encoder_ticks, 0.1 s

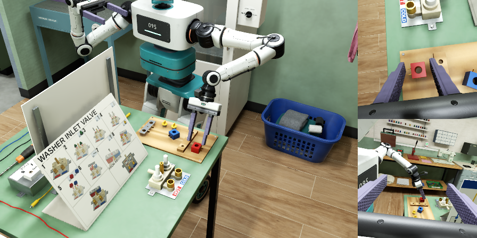R joints 45 34 5 128 -60 80 -12, 306 -82 429, -2 99 -12, 100 3 3, 128. L joints 63 101 -80 131 -123 55 55, 400 442 58, 49 11 -86, 21 -98 0, 52. Torso joints 377. Base. Camera 1347 1070 992, -64 -49 -59, -61 79 0
2564,2433,2102,3505,1370,2960,1914,128,2765,3193,1140,3538,652,2669,2675,52,377,0,0,2048

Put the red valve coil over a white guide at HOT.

2564,2433,2102,3505,1370,2960,1914,128,2761,3189,1135,3534,645,2663,2678,52,377,0,0,2048
